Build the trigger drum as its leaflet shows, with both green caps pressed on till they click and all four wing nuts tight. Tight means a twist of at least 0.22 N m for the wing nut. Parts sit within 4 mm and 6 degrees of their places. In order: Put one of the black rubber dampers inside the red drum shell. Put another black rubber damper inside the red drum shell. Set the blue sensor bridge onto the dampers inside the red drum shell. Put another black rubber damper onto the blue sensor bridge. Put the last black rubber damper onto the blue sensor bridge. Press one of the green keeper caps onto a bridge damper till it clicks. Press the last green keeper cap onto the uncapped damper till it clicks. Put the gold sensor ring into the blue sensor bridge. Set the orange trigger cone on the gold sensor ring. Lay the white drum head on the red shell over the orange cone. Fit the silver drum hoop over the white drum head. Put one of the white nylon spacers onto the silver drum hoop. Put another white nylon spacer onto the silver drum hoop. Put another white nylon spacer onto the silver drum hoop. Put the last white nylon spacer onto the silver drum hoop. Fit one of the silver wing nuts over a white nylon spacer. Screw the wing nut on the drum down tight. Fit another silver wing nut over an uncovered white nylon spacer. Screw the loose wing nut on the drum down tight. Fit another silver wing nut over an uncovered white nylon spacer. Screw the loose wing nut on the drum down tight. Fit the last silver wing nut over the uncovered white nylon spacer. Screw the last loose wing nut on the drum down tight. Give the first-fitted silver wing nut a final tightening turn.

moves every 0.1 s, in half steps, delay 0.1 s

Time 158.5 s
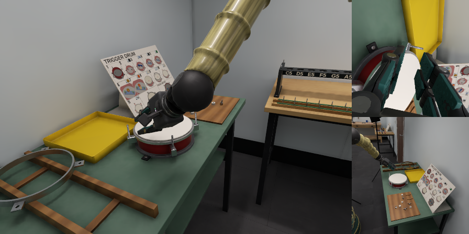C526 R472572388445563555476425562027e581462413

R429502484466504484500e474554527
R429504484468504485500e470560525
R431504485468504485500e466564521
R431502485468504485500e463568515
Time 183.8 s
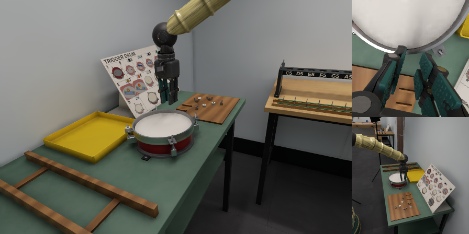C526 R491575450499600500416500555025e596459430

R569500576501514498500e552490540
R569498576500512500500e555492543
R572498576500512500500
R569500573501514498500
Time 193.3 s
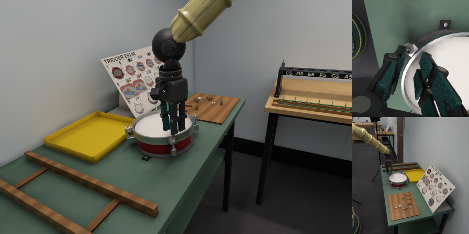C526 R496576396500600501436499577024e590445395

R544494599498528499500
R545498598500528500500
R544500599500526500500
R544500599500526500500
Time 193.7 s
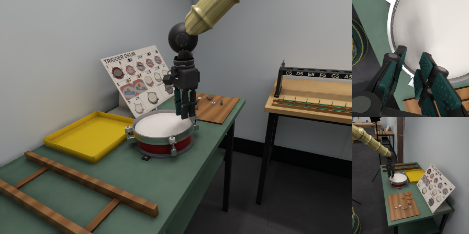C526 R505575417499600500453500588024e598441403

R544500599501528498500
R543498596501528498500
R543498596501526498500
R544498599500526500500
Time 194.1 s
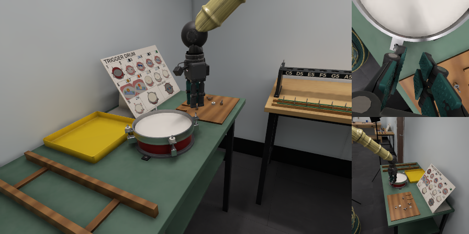C526 R515575439500600500472500596024e605441412

R544500599500528500500
R544500599503528500500
R542500598503526500500
R542498598501526498500
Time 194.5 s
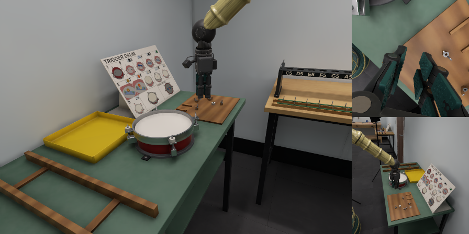C526 R525575461500600500493500600024e610441420

R544500599500528500500
R545504598500528500500
R543510593501526498500
R537528583501520498500
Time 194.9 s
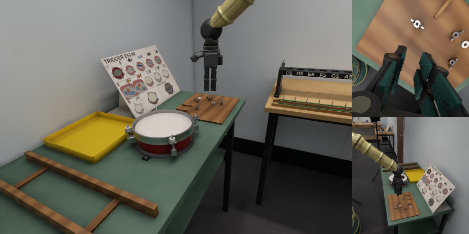C526 R535575483500600499514501599024e615444429

R529548568503512500500
R517556541
R507550517500502500500
R500534500
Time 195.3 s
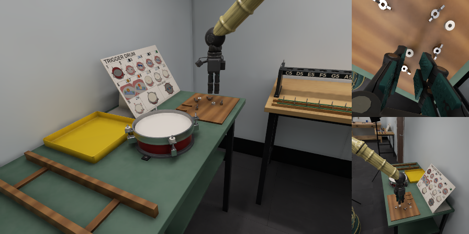C526 R540586495500600500521500598024e615450437

R500518497
hold
hold
hold
R498512496
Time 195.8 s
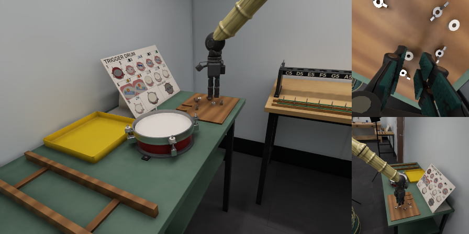C526 R541589495500600500522500598024e613452439

R498526496
R498538496
R500540497
R500530497
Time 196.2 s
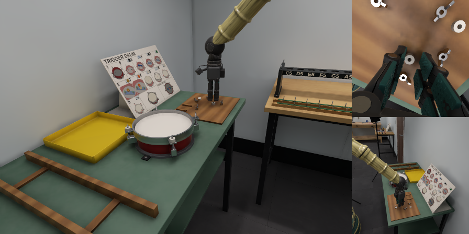C526 R540594494500600500522500598024e611455440

R501518498
R501508498
hold
hold
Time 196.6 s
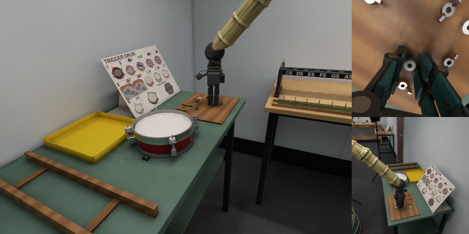C526 R540599494500600500522500598024e609457441

R498498499500500500476
hold
hold
hold
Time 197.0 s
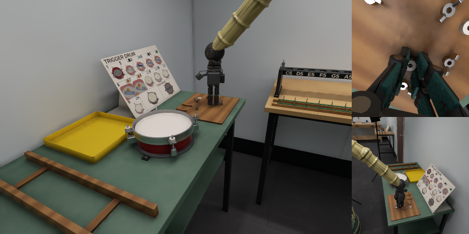C526 R540599494500600500522500598014e609457441

hold
hold
R501482498
R501460498502498501500
R501430498502490501500
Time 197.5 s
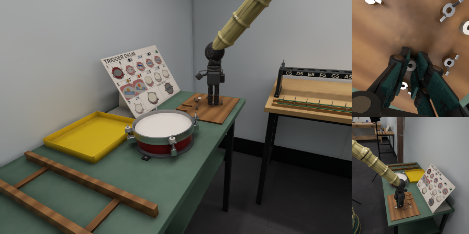C526 R540598494500600500522500598013e610456441

R501410498501482498500
R497400497500476497500
R489402491498472499500
R466418475500470500500
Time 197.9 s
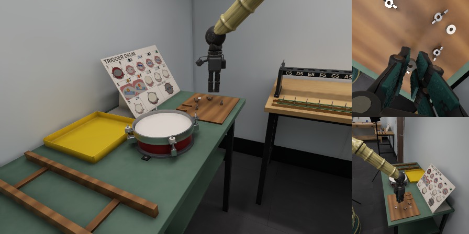C526 R540580494500600501510499600013e617448437

R442438460500470500500
R424466447500472500500
R417488443500472500500
R415498442500472500500
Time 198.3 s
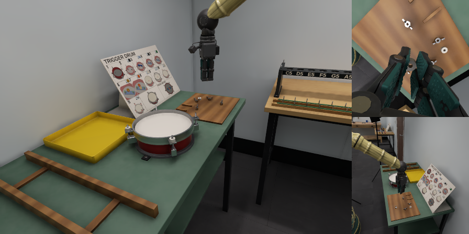C526 R529566486500600500487500599013e618445433

R415498442500472500500
R415498439500470500500
R415500439499470502500
R414500441499472502500
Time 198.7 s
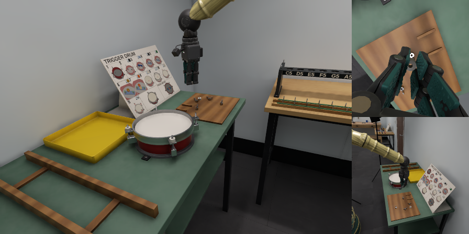C526 R510566474501600500466500594013e607450430

R415500442500472503500
R417500440502472501500
R417500440500472500500
R418504442500474500500
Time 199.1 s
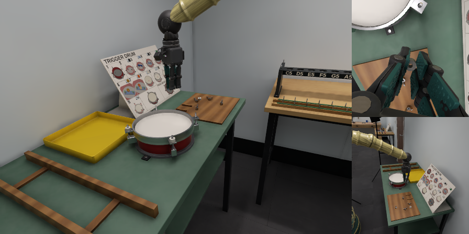C526 R491566461500600500447500584013e595456426

R421510447499478502500
R444518461500486503500
R470524479
R489520491
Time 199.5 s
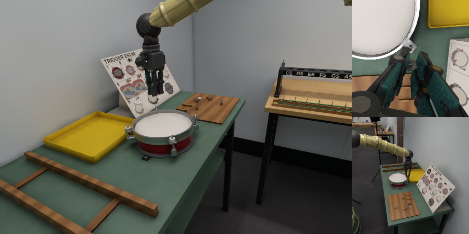C526 R475568450501600500434500575013e583465421

R498514496
hold
hold
hold
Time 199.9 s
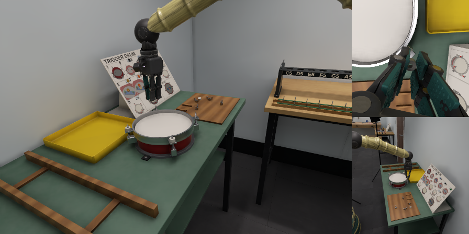C526 R474572449500600500433500575013e582466421

hold
R500500500
hold
R502500501
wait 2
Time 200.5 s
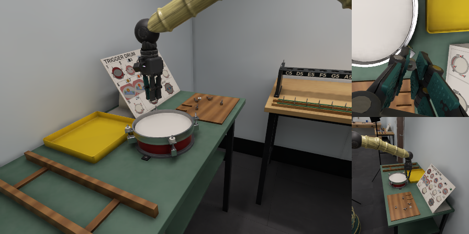C526 R474572449500600500434500575013e582466421

hold
R501508498
R504516498
R504520498
R504520498
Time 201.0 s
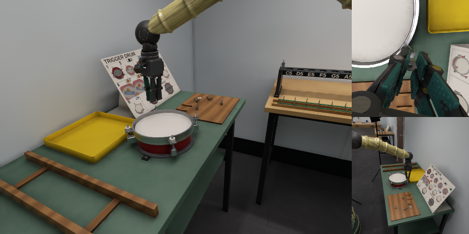C526 R475574449500600500434500575013e582467421

R503518500
R500516500
R500518500
R501520498
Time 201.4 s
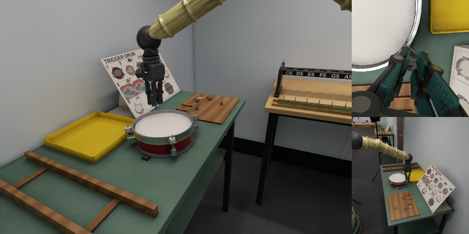C526 R475578449500600500434500575013e581468422

R501514498
hold
hold
hold
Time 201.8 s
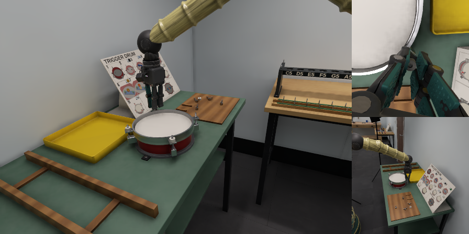C526 R475581449500600500434500575013e580469422

hold
R500508500
R500514500500500500511
hold
R500502500
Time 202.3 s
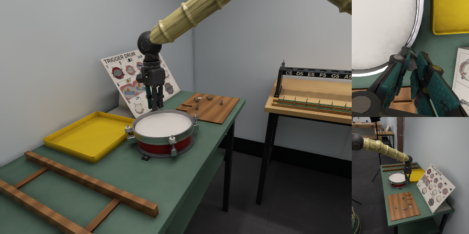C526 R475582449500600500434500575017e580470422

hold
hold
hold
R502482501
